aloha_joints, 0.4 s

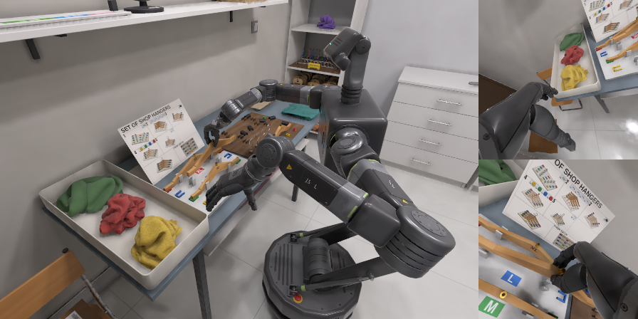R joints 88 32 -87 100 47 -91 90, 558 -140 159, 0 0 -100, 92 -40 0, 9, tips 15 34 124, 24 58 126, 7 58 125, -10 42 56, -22 41 51. L joints 65 101 -41 131 87 -71 36, 356 382 294, 0 0 -100, -100 0 0, 96, tips 15 12 123, 21 -106 124, 4 -106 125, -13 -107 122, -28 -104 102. Torso joints 249. Base. Camera 250 896 806, 14 -81 -57, -99 -17 0
[1.137, 1.763, -0.709, 2.290, 1.517, -1.239, 0.626, 1.00, 0.015, 0.012, 0.123, 0.021, -0.106, 0.124, 0.004, -0.106, 0.125, -0.013, -0.107, 0.122, -0.028, -0.104, 0.102, 1.529, 0.567, -1.510, 1.737, 0.821, -1.585, 1.566, 0.09, 0.015, 0.034, 0.124, 0.024, 0.058, 0.126, 0.007, 0.058, 0.125, -0.010, 0.042, 0.056, -0.022, 0.041, 0.051, 0.249, 0.000, 0.000, 0.000]

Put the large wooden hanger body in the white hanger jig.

[1.138, 1.761, -0.705, 2.291, 1.518, -1.244, 0.628, 1.00, 0.015, 0.012, 0.123, 0.021, -0.106, 0.124, 0.004, -0.106, 0.125, -0.013, -0.107, 0.122, -0.028, -0.104, 0.102, 1.496, 0.369, -1.516, 1.540, 0.776, -1.568, 1.579, 0.00, 0.017, 0.054, 0.118, 0.022, 0.048, 0.122, 0.006, 0.050, 0.121, -0.010, 0.042, 0.057, -0.022, 0.041, 0.051, 0.249, 0.000, 0.000, 0.000]
